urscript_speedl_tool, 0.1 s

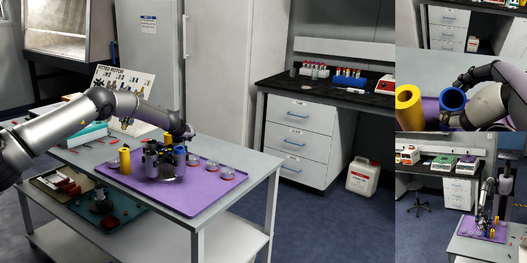R -65 528 1225, -30 76 57, 88 0 47, 37, tips 13 14 104, 20 62 106, 5 65 105, -8 33 55. Base. Camera 627, 0 38 93, 100 0 0

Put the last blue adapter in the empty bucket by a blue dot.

speedl(in_tool([-0.002, 0.004, 0.003, 0.00, 0.00, 0.00]), a=5)
rq_move(157)
set_thumb([0.000, 0.000, 0.000])
set_index([0.000, 0.000, 0.000])
set_middle([0.000, -0.009, 0.000])
set_ring([0.000, 0.000, 0.000])
set_base([0.000, 0.000, 0.00])
